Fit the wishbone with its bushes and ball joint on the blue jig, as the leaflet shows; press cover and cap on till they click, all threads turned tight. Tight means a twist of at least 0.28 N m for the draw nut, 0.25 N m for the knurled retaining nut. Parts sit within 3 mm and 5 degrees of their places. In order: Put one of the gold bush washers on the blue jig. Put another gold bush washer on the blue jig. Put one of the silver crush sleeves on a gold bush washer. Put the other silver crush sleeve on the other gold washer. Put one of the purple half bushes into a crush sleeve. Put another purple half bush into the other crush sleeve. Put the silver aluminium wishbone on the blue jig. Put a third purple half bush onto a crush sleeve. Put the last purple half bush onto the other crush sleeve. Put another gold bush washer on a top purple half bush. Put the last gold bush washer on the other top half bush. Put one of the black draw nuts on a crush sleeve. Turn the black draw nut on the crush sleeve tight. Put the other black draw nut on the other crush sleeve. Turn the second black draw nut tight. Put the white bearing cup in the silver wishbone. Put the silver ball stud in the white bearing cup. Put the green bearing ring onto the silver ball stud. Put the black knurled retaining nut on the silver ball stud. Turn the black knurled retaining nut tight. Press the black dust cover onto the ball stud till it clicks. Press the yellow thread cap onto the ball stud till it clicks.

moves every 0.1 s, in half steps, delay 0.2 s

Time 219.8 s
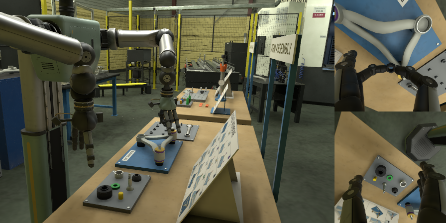C514 R439587451500600501454499589126t500425645i523574647m500574647r477574647e379488420 L503593546500600501451499587015t500518629i523419644m500486630r477412640e498490610

L485488401499482497500e477498400
L486490403498482499500e469492399
L487486408498484499500e464492406
L487488419498486499500
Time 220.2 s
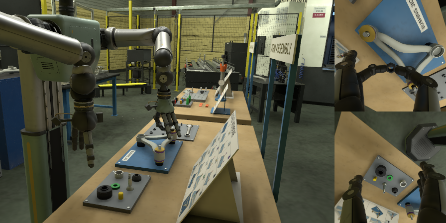C514 R439587451500600501454499589126t500425645i523574647m500574647r477574647e380487419 L499591524500600501439499580015t500518629i523419644m500486630r477412640e493489588

L491498442499490497500
L493510466498492499500
L496514488498496499500
L498516499
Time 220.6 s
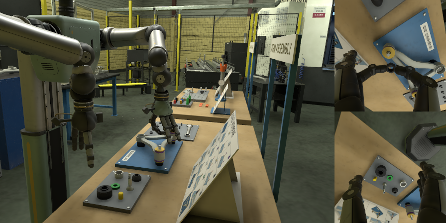C514 R439587451500600501454499589126t500425645i523574647m500574647r477574647e379488420 L497590507500600501432499573015t500518629i523419644m500486630r477412640e487491575

L499512502
hold
L497500501
hold
